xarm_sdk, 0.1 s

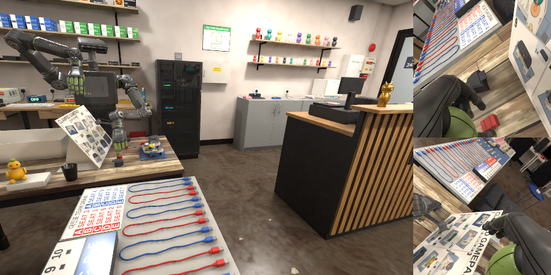R 424 -45 1106, 0 0 -100, 100 0 0, 96, tips 15 -12 123, 21 106 124, 4 106 125, -13 107 122, -28 104 102. L 601 110 776, 0 0 -100, -100 -1 0, 19, tips 15 -23 124, 15 -71 126, 6 -43 74, -10 -40 66, -21 -39 59. Base. Camera 1747 138 1244, -86 40 -32, 41 91 4
right.set_servo_cartesian([424.1, -45.1, 1106.4, -179.9, 0.1, 90.0])
right.set_gripper_position(850)
right.move_thumb(15.0, -12.0, 123.1)
right.move_index(21.1, 105.6, 124.2)
right.move_middle(4.0, 106.3, 125.3)
right.move_ring(-12.5, 106.7, 121.6)
right.move_little(-28.1, 104.4, 102.2)
left.set_servo_cartesian([601.4, 109.9, 775.5, -179.7, -0.2, -89.2])
left.set_gripper_position(166)
left.move_thumb(14.9, -23.1, 124.2)
left.move_index(15.4, -70.6, 125.6)
left.move_middle(5.8, -43.1, 73.7)
left.move_ring(-9.8, -40.4, 65.8)
left.move_little(-21.5, -38.7, 59.4)
base.move(0.0, 0.0, 0.0)

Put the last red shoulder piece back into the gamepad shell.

right.set_servo_cartesian([424.2, -45.3, 1106.4, -179.9, 0.1, 90.0])
left.set_servo_cartesian([600.8, 111.3, 773.3, -179.8, -0.2, -89.7])
left.move_thumb(15.0, -23.2, 124.3)
left.move_index(15.2, -70.8, 125.5)
left.move_middle(5.7, -43.2, 74.0)
left.move_ring(-9.8, -40.5, 65.1)
left.move_little(-21.3, -38.6, 59.3)
